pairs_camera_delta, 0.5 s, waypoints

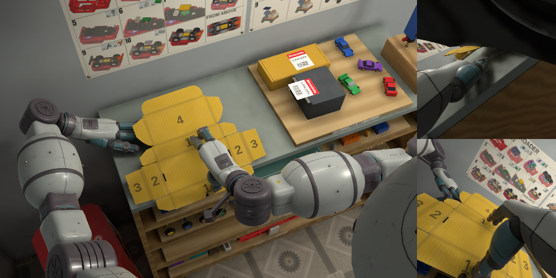R -7 64 1187, -19 13 97, -35 -93 5, 119, tips 22 -10 151, 30 130 154, 6 130 154. L -265 34 1306, 26 48 84, -94 33 10, 34, tips 72 -128 92, 38 -174 124, 6 -189 126. Base. Camera 1863, 0 -56 -83

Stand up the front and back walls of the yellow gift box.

R: position x=-32 y=+57 z=-17 rotation rx=+7.7 ry=-7.1 rz=-3.0 grip=+1 thumb thumb_x=-1 thumb_y=-4 thumb_z=+1 index index_x=+0 index_y=+0 index_z=+0 middle middle_x=+0 middle_y=+0 middle_z=+0 | L: position x=+0 y=+0 z=+0 thumb thumb_x=+1 thumb_y=+0 thumb_z=+0 index index_x=+0 index_y=-3 index_z=-4 | base forward=+0 left=+0 turn_left=+0.0
